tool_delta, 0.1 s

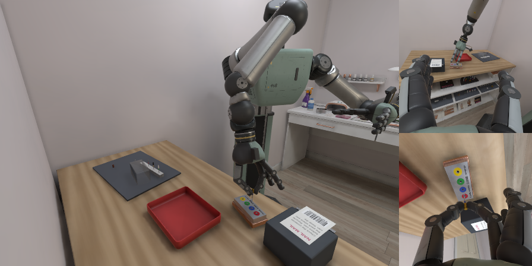R 152 359 496, 15 95 -27, 96 -7 26, 2, tips 0 -11 145, 23 78 145, 0 9 146, -23 81 144. L 544 187 663, -97 7 -25, -25 -5 97, 126, tips 0 76 145, 23 -74 147, 0 -74 147, -23 -74 147. Base. Camera 453, 0 33 94, 100 1 0

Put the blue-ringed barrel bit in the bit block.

R500500502500500500498t500506497i500500500m500491496r500500500 L500500500500500500500
